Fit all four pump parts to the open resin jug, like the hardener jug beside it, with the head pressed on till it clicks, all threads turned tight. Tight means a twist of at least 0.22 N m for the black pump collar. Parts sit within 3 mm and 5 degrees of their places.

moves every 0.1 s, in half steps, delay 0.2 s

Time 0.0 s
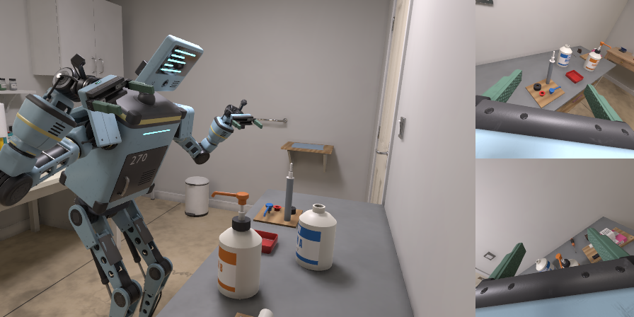C513 R439513453590512458457538418110e350571459 L520551656542524413410502457110e451599714

hold
R498492501 L500492500
R496476501499500498500e483470504 L498476501499500498500e497478503
R496464501e474456506 L498464501e493464504
R497468500e480458507 L498470501e490462503
R505490496501500502500e485474504 L502490499501500502500e493476504
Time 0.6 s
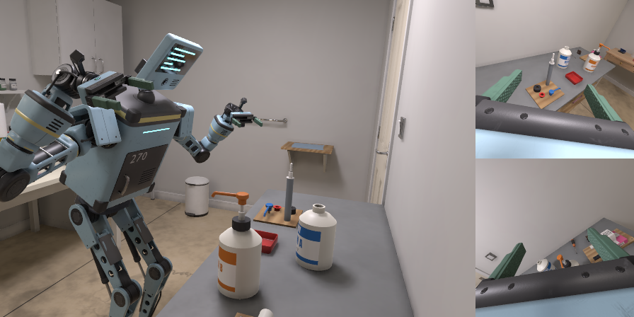C513 R439509453590511458458538418110e348568459 L519547656543523413410503457110e451597715

R506502498 L503502497501500502500e495490504
R503506500501500502500 L502504499e498498501
hold
hold
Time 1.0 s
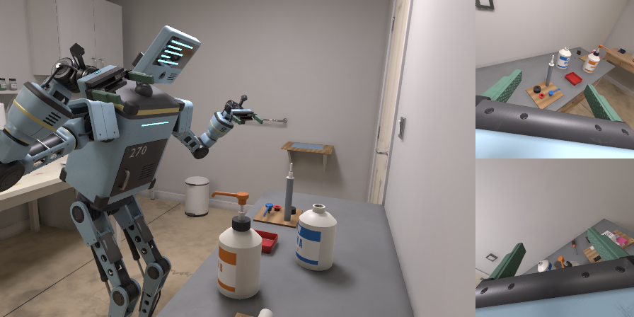C513 R439507453590512459457538418110e345562461 L520545656542525413410502457110e449592716

hold
B501499500
R500498500 B502497500
B504493500
B506489501
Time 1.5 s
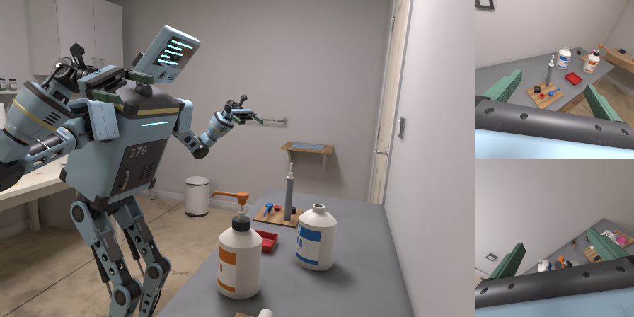C513 R439507453590512459457538418110e345562460 L520545656542524413410503457110e449592715

B509486501
B511483501
B513480500
B514477501
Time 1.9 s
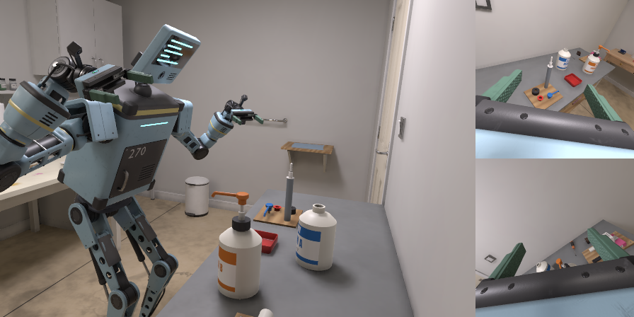C513 R440507447590512459457538418110e346562455 L520545650543524413410503457110e449592711

B516474501
B518471501
B519469501
B520467502
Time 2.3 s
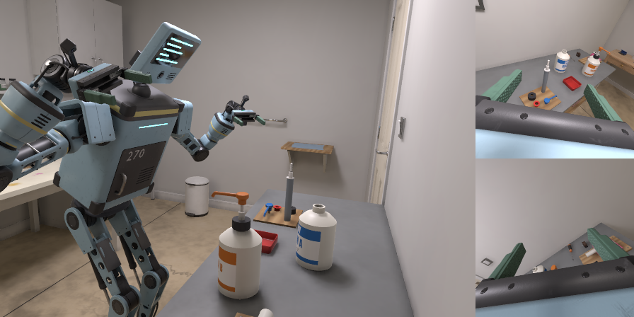C513 R442507435590512459458538418110e348562444 L522545638543524413410503456110e451592699

B521465502
B522464501
B523463501
B524462502
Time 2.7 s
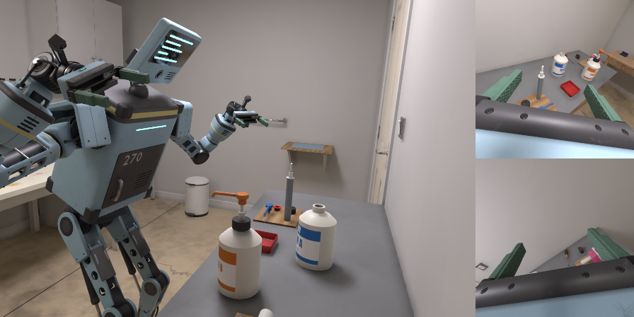C513 R445507418591512459458538418110e351562426 L524545621543524413410503456110e452592682

B523462502
B523462502
B523462501
B523463501
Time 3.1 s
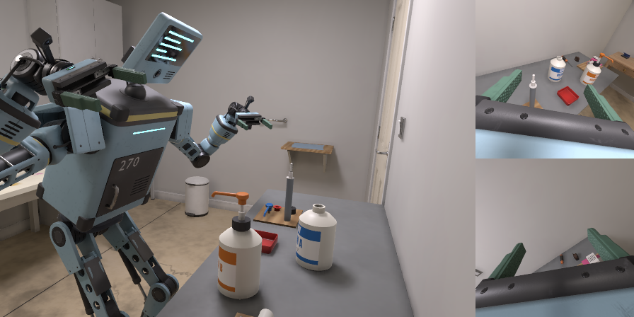C513 R449507398591512460458538418110e354562407 L526545602544524413410503456110e454592663

B523464502
B522465502
B520467501
B519468501
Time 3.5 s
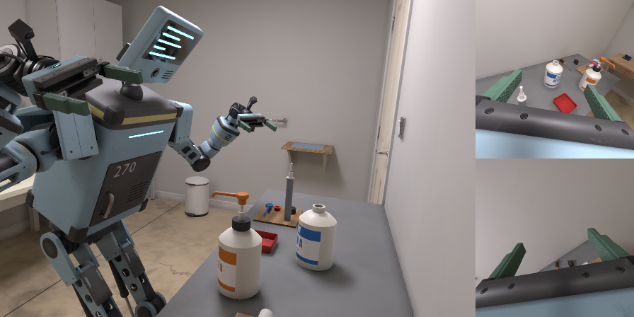C513 R452507379591512460459538417110e357562387 L529545583544524414411503455110e457592644

B518470501
R500500500 B517473501
B515476501
B513479501
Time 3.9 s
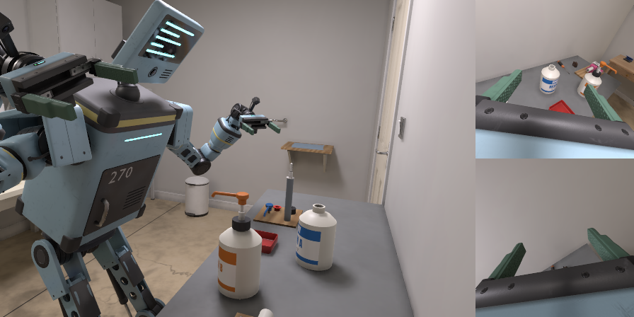C513 R454507365591512461459538417110e360562371 L530545569544524414411503455110e458592628

B511482501
B509485501
B507488501
B505492500
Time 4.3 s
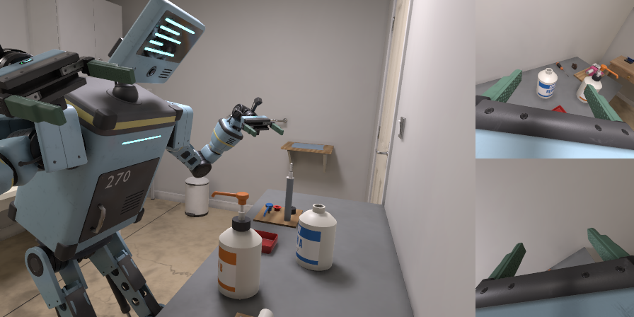C513 R457507353591512461459539417110e362562359 L532545558545524414411503454110e460592617

B503496500
hold
hold
hold
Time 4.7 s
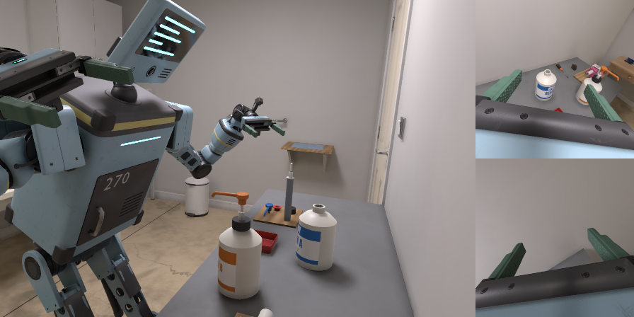C513 R457507350591512461459539417110e363562355 L532545554545524414411503454110e460592613

hold
hold
L502512506501498502500
L506524516501494502500
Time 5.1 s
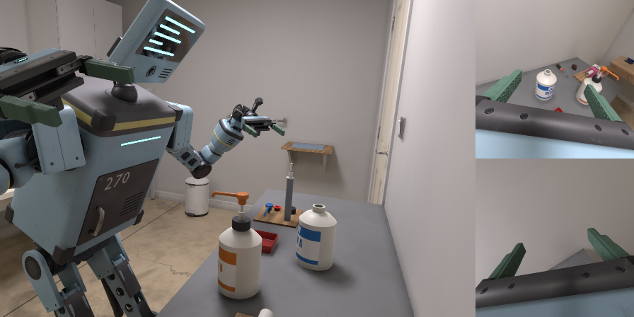C513 R457507350591512461459538417110e363562355 L532545555545524414411503454110e460592613

L508540528504488502500
L511558535509482505500
L515572545512472508500
L518582555512464511500
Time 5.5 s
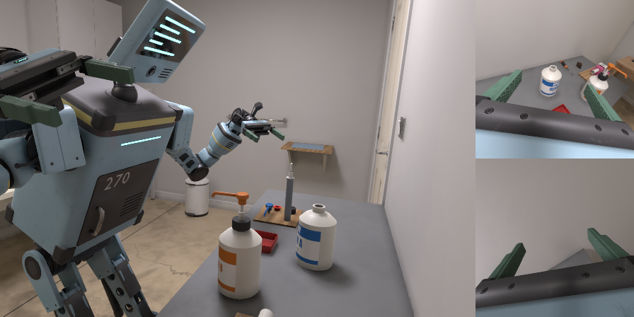C513 R457507350591512461459538417110e363562355 L534552559550527418414502449110e457594612

L519588560513460512500
L517590561516456516500
L516586560515452518500
L516584557511452519481
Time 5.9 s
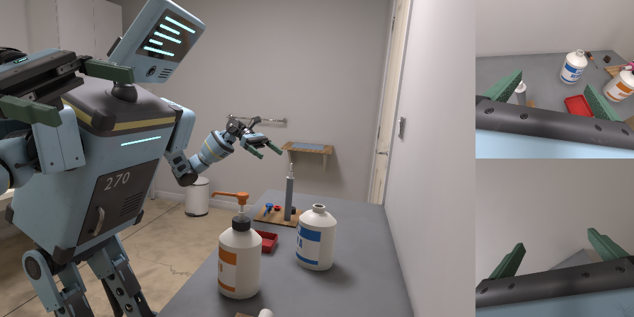C513 R457507350591512461459538417110e363562355 L537568569565538434428502430110e445600610

L516584557510450521500
L514582557510450521476
L511578556508450522500e493514485
L508580559505450525486
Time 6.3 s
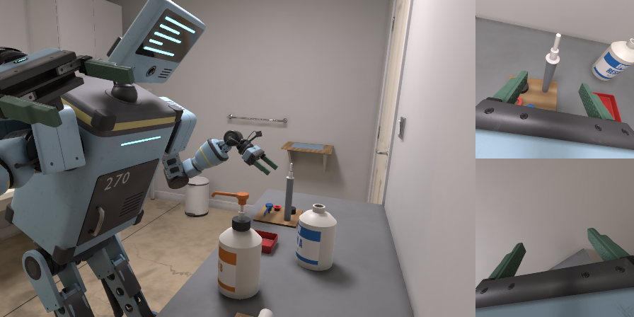C513 R457507350591512461459538417110e363562355 L541589584578555469462500407084e436603608

L506580560504452523500
L506578557502456521494
L507568546500462518500
L508558535499468514500
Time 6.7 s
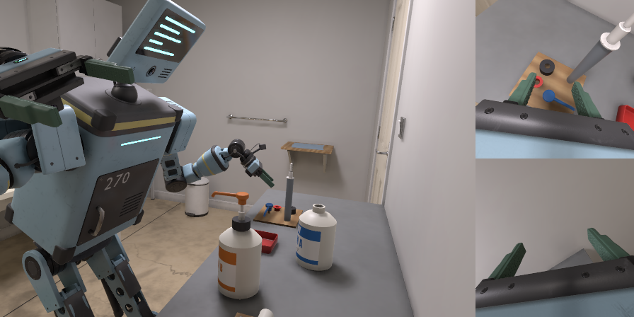C513 R457507350591512461459538417110e363562355 L543604595574567496494500400064e435606605

L510542521499478508500
L506526510500488506500
L504512505
hold
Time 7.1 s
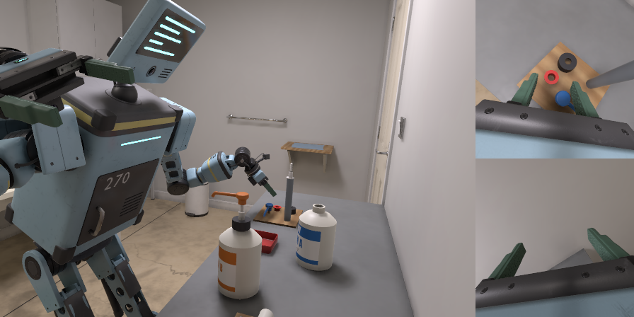C513 R457507350591512461459538417110e363562355 L545618603565575512519500402058e439608602

hold
hold
L504508499
L510520502
L517534504
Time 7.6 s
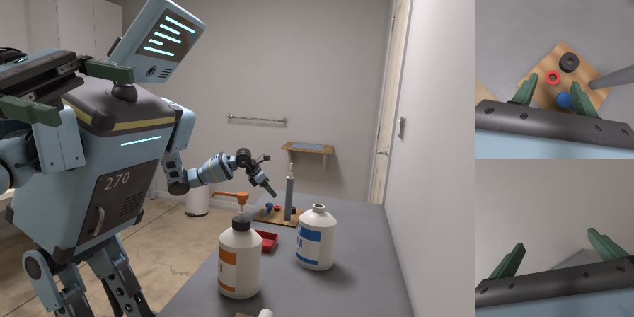C513 R457507350591512461459538417110e363562355 L545619604564576513520500402058e439609601

L521542503
L524544503
L521542503501498502500
L515534503
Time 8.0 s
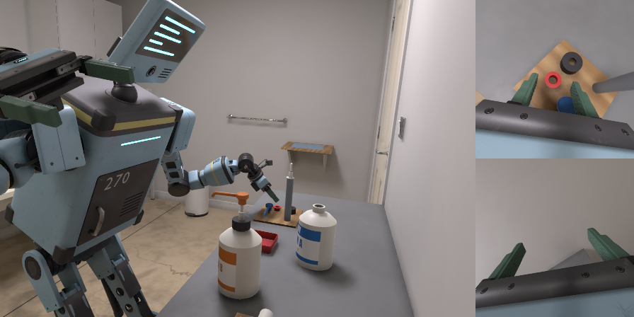C513 R457507350591512461459538417110e363562355 L548624604564576513520500402058e440610600

L511522501500500500500
L507514502
L504510502
hold
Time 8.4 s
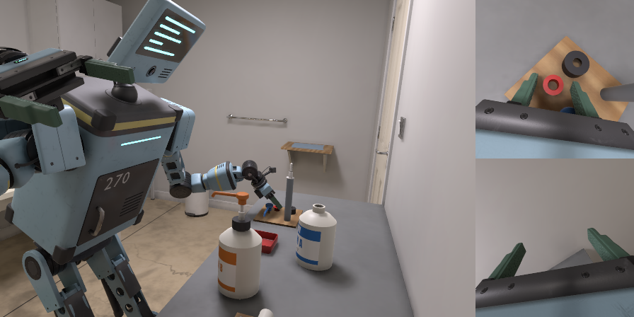C513 R457507350591512461459538417110e363562355 L552633605563576514521501402058e443611598

hold
hold
L500500500500500500469
hold
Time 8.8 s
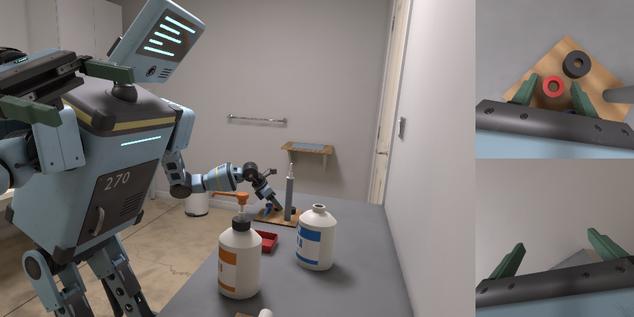C513 R457507350591512461459538417110e363562355 L553634605563576514521500402058e443611598

hold
hold
hold
hold
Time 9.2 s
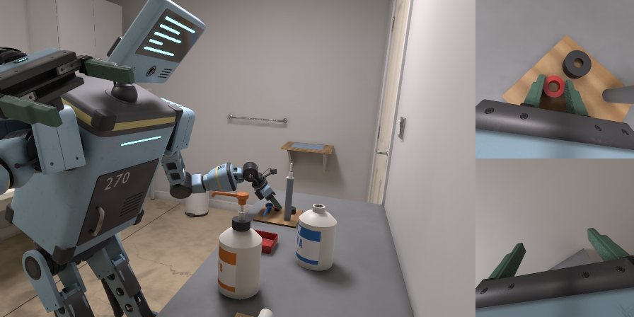C513 R457507350591512461459538417110e363562355 L553634605563576514521500402035e443611598

L500492500
L500478500500500500490
L498458494500502500500
L493442485500506500500
L483434467500510500500
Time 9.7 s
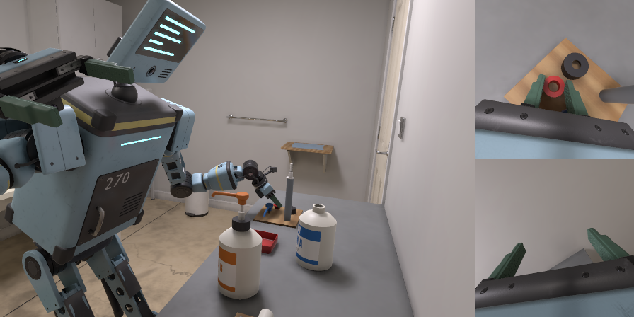C513 R457507350591512461459538417110e363562355 L553631605563576514520500402035e443610599

L475434445498512501500
L473440424498516501500e506498500
L474450410500518500500
L480458402500516500500
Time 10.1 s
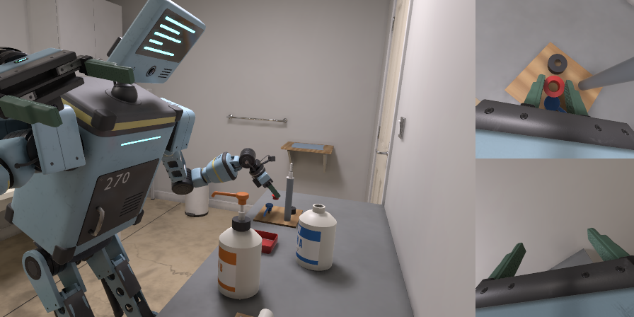C513 R457507350591512461459538417110e363562355 L549617596564576508513500401035e444608602

L489462397500516500500
L501466395498518501500
L512468396498518501500
L520468397500518500500
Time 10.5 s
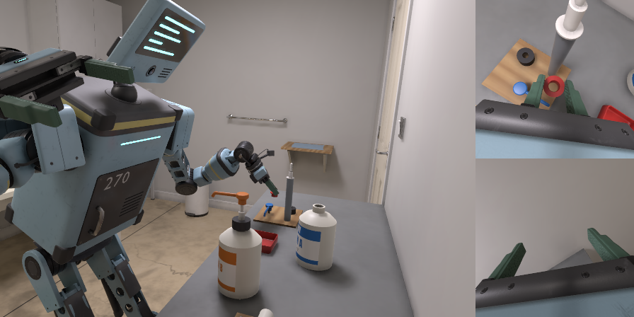C513 R457507350591512461459538417110e363562355 L545608574565576500500501400035e449608601

L525466396500516500500e584472492
L526466397498516501500e591454499
L528466400498516501500e592452491
L530464402499514498500e590454477
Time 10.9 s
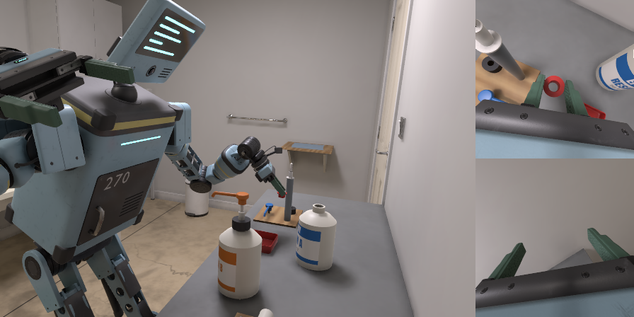C513 R457507350591512461459538417110e363562355 L550600551564576493487501401035e466604598

L528460400499514498500e585456465
L528460400497514500500e579460452
L528458400497512500500e576460444
L526458400499512498500e570458441
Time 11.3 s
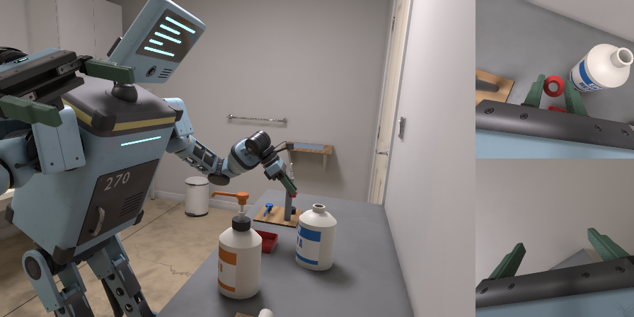C513 R457507350591512461459538417110e363562355 L556592529563576486477501403035e486593594

L524458401499514498500e562462434
L524466407498514501500e551466436
L521478419500512500500e540466448
L518490441499510498500e524480464
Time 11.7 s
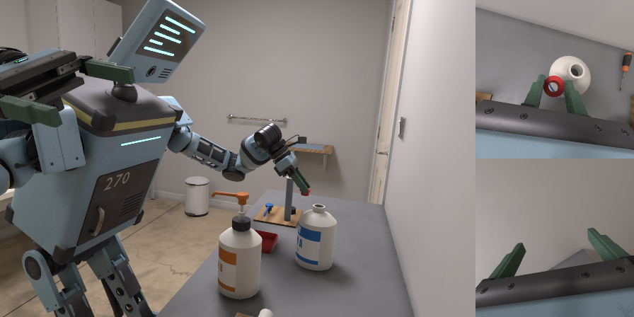C513 R457507350591512461459538417110e363562355 L561583508561576480468501405035e501585580

L513506466
L507510484499504498500
hold
L500500500500502500500
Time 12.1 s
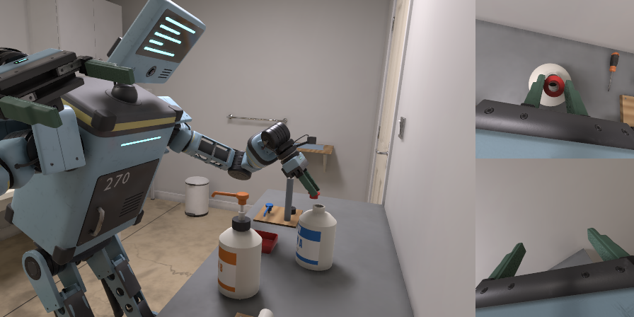C513 R457507350591512461459538417110e363562355 L565583496560576476463500407035e507580571

hold
L500500500
L506504498
L516508494
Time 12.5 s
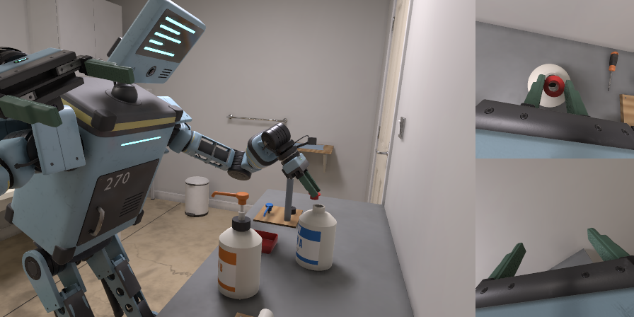C513 R457507350591512461459538417110e363562355 L565583496560576475461500408035e507580571

L519512495
L515518496
L510522497
L504520499
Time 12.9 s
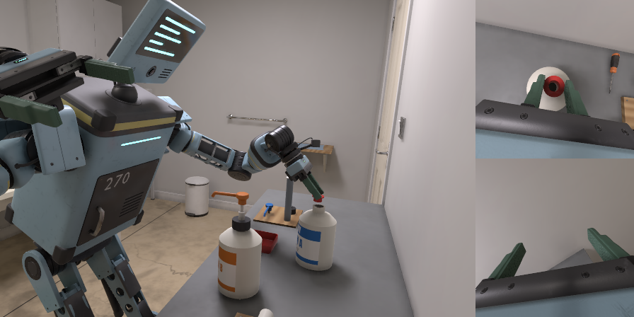C513 R457507350591512461459538417110e363562355 L568585495560576475462500408035e507581570

L500516500
L500514500
L500514500
L500518500
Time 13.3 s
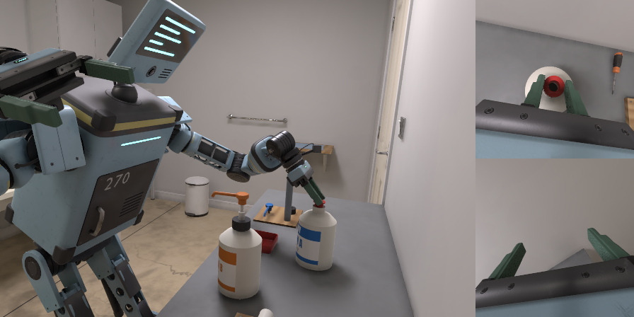C513 R457507350591512461459538417110e363562355 L569589495560576475461500408035e507582570

L500520500
hold
hold
L500508500
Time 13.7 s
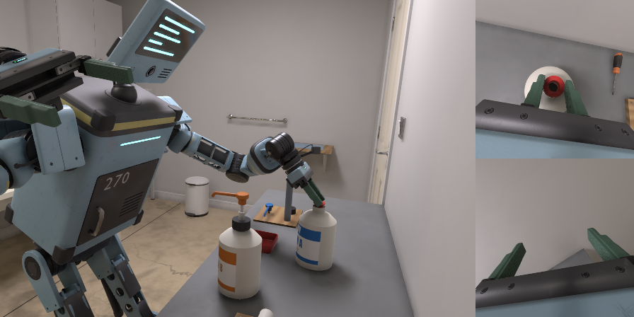C513 R457507350591512461459538417110e363562355 L569589495561575475462500408035e506583571

L500502500503500503512
hold
L500500500
hold
L500496500
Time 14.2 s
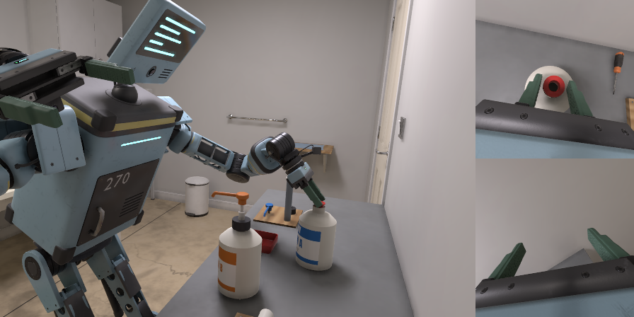C513 R457507350591512461459538417110e363562355 L569590495560576475462501408045e506583570

L500490500
L502484499
L502486499
hold
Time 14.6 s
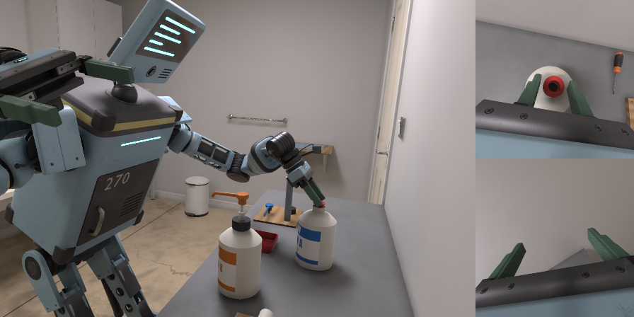C513 R457507350591512461459538417110e363562355 L569589495560576475462501408047e507582570

L500498500
L500500500500500500469
hold
hold
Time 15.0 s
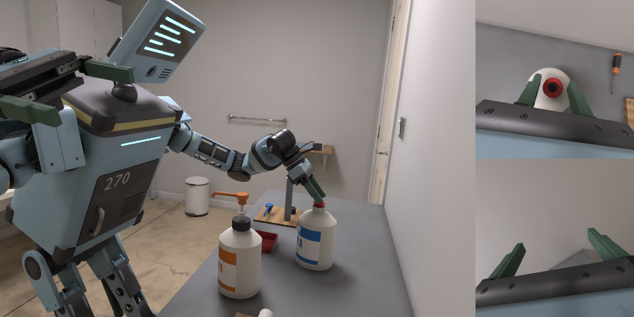C513 R457507350591512461459538417110e363562355 L569587495560576475462501408047e507582570

hold
hold
hold
L500502500
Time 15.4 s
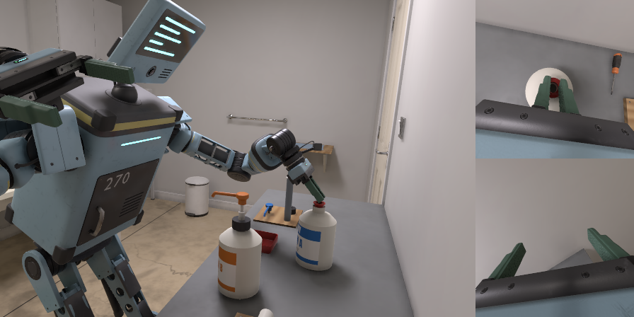C513 R457507350591512461459538417110e363562355 L569587495560576475462501408016e507581570

L500510500
L500520500
L501524502
L498534501
L500542500
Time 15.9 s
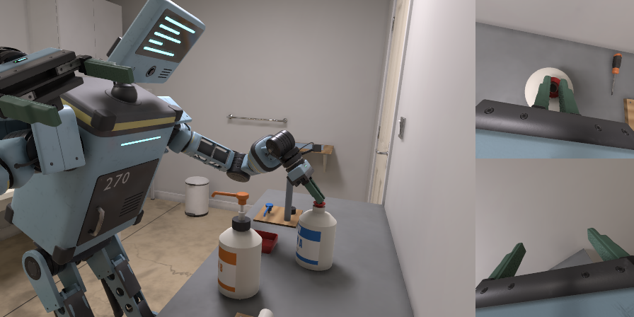C513 R457507350591512461459538417110e363562355 L569588495561575475462500408016e507582570

L500540500501500504500
L501544502
L501548502
L501550502
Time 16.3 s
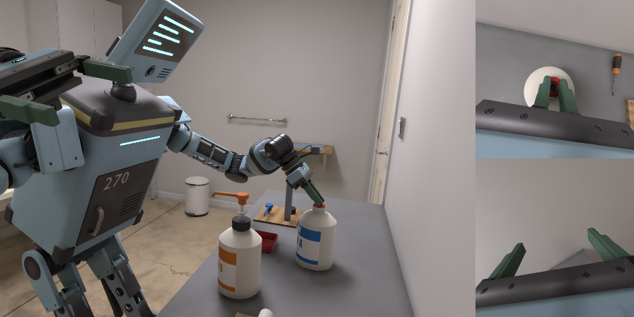C513 R457507350591512461459539417110e363562355 L569590495562574474462500408016e505584571

hold
hold
L500536500
L501520502
L500500503
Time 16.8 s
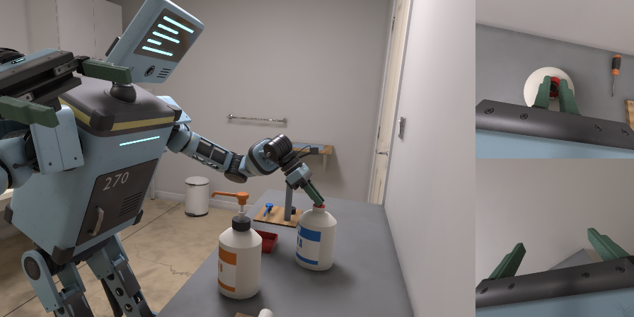C513 R456507350591512461459539417110e363562355 L569590495563573473462500408016e505584572

L496482508
L491472523503498503500
L482474541
L474488566502498499500
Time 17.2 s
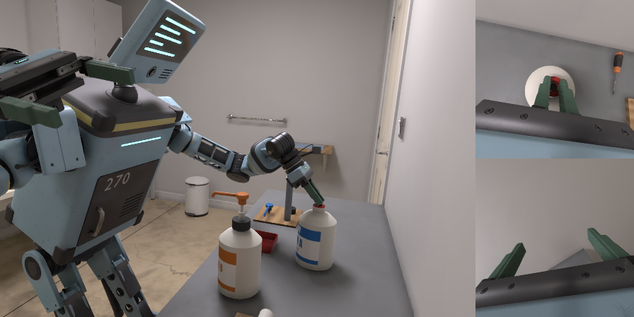C513 R458507350591512461459538417110e363562355 L569589495560576475462500408016e506583571

L469498584
L466504596503500500500
L466508602504500499500
L468508602504500499500
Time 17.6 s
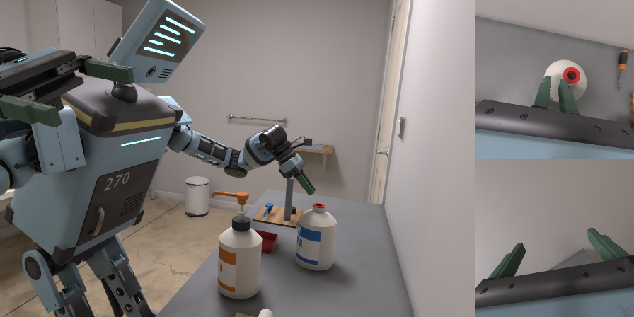C513 R457507350591512461459538417110e363562355 L564585506561576477463501407016e502581583

L472506600
L479496599503498500500
L487482597504496499509
L500464587503492500500
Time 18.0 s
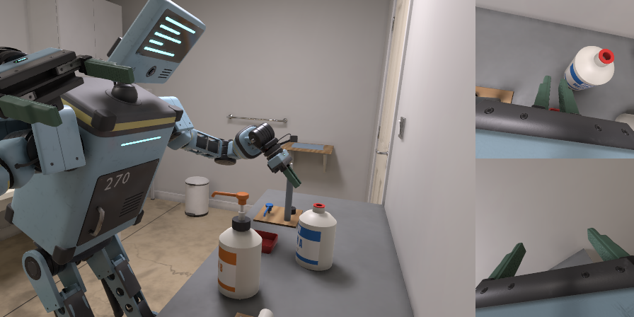C513 R457507350591512461460538417110e363562355 L557586529562576479463504407016e489573606

L507450580503486503515
L506444573501480504500e462362532
L500444568498478504513e453344519
L486452574497476505500e437358512
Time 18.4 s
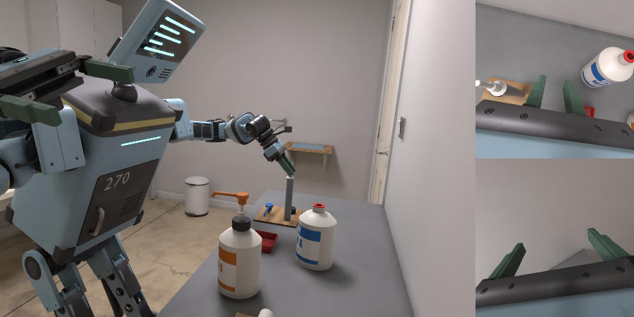C513 R457507350591512461459538417110e363562355 L556579551563576484469506405033e477551621

L474460587494474505500
L472478578495476504500
L476500562497480503500
L489512540498488501500
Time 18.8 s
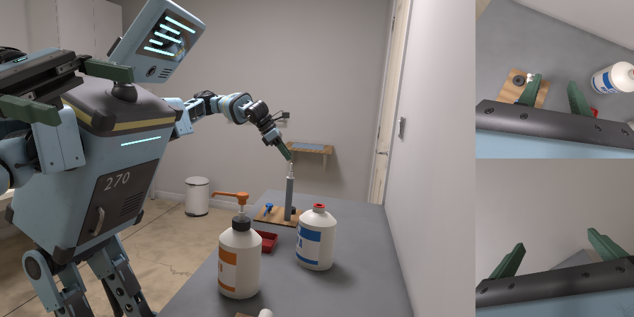C513 R457507350591512461459538417110e363562355 L553567567562578493487502401046e463520624

L500518521500494503500
L504514507
L503506503
hold
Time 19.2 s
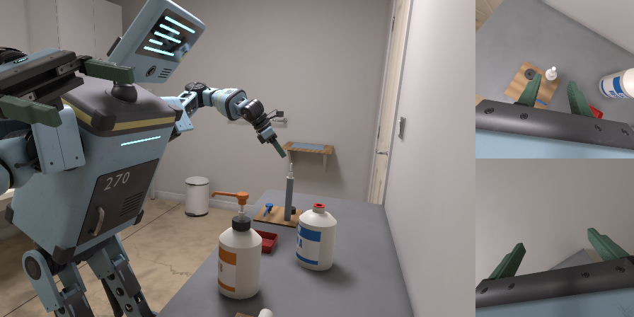C513 R457507350591512461459538417110e363562355 L550569577561579498497500400046e456515625

hold
L504510499
L510522499500498497500
L517534499499498493500
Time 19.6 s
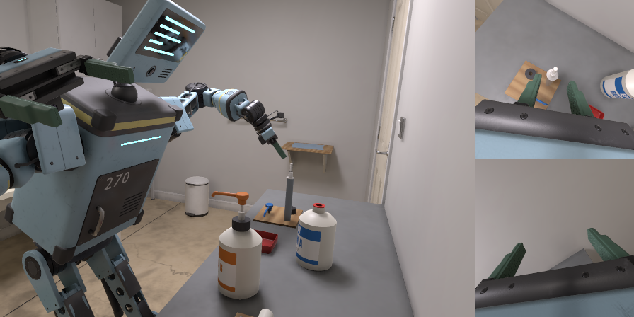C513 R457507350591512461459538417110e363562355 L550570577561579499497500400046e456515625

L523542499498500491500
L523544499499500493500
L520540499499500496500
L517536499
